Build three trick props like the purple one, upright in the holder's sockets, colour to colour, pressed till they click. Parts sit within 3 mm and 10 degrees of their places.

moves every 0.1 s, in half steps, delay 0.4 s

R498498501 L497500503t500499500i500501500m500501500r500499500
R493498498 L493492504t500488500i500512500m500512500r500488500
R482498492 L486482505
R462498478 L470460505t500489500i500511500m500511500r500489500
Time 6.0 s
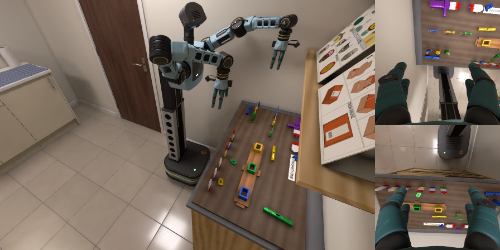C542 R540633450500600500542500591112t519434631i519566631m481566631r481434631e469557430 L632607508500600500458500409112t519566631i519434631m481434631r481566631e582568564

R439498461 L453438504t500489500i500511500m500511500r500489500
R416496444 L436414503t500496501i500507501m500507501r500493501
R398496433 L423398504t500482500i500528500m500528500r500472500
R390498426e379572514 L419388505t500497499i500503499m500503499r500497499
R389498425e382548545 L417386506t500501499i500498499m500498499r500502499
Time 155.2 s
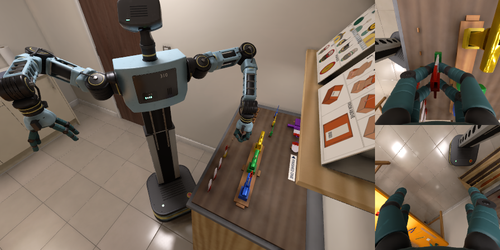C542 R371613360500600500593500537112t519434631i519566631m481566631r481434631e340563429 L572679415500600500588501452000t519506629i519494630m481496630r481504630e577588480

L506468422
L505482448
L503494473
hold
hold
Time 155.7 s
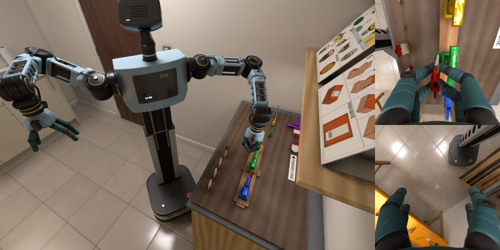C542 R371613360500600500593500537112t519434631i519566631m481566631r481434631e340563429 L575669390499600500588501452000t519506629i519494630m481496630r481504630e580595463

L500500503499500498500t500471479i500543457
hold
hold
L500498500
L504498499500500503500
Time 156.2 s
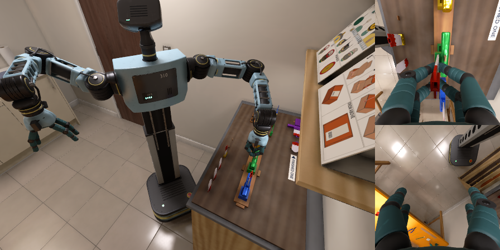C542 R371613360500600500593500537112t519434631i519566631m481566631r481434631e340563430 L575668385500600500588500452000t519506629i519494630m481496630r481504630e580596459

L509498498
L510500496501500504500
L512500495
L512500495503500503500
L510502496
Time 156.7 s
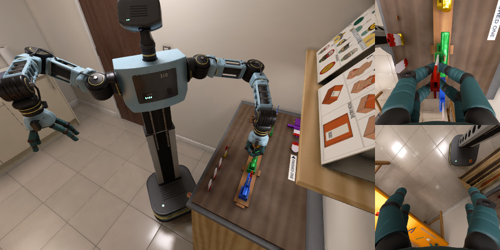C542 R371613360500600500593500537112t519434631i519566631m481566631r481434631e340563429 L576668384499600500588501452000t519506629i519494630m481496630r481504630e580596459

L510504496501500504500
L509506498
L509506498501500504500
L504508499
L503510500
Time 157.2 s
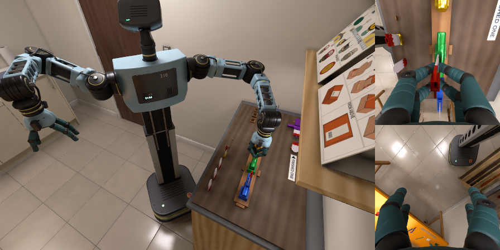C542 R371613360500600500593500537112t519434631i519566631m481566631r481434631e340563429 L579668383497600501588503452000t519506629i519494630m481496630r481504630e580597457

L498512501
L500514503
L500514503
L500512503
L498512501
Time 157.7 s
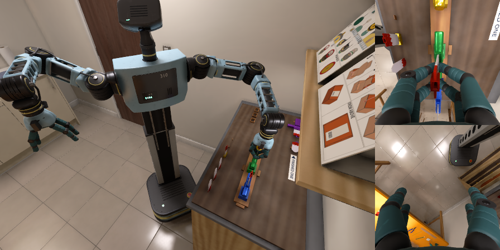C542 R371613360500600500593500537112t519434631i519566631m481566631r481434631e340563429 L580670382495600502588506452000t519506629i519494630m481496630r481504630e580598456

L498510501
L498510501
L498510501
L500514503
L500518503
